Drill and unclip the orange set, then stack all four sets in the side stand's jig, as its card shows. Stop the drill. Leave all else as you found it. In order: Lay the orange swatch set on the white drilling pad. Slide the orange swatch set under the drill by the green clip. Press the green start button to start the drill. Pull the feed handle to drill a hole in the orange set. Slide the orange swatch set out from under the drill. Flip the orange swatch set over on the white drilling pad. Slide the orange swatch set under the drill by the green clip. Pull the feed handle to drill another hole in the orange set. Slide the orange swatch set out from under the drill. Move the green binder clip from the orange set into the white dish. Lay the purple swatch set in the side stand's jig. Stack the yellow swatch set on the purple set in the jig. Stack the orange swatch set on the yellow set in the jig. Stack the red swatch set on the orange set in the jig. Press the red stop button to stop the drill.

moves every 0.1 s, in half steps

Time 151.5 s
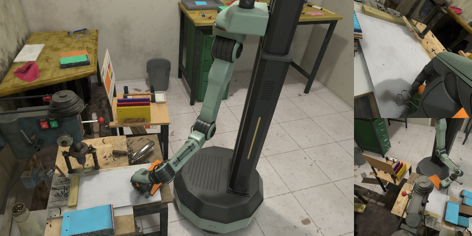C538 R467773444494600504422493562037t519517648i520594650m508552589r486549580e544715498

R500466500
R500458500
R500464500
R500476500
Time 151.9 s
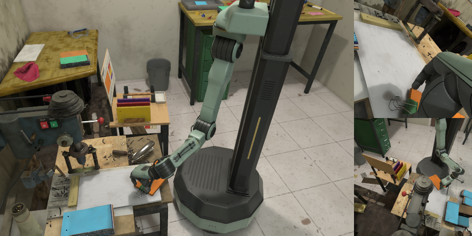C538 R467765444494600504422493562037t519517648i520594650m508552589r486549580e545715498

hold
hold
hold
hold
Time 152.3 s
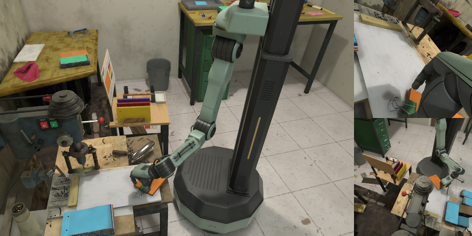C538 R467764444494600504422493562037t519517648i520594650m508552589r486549580e544715498

hold
hold
hold
hold
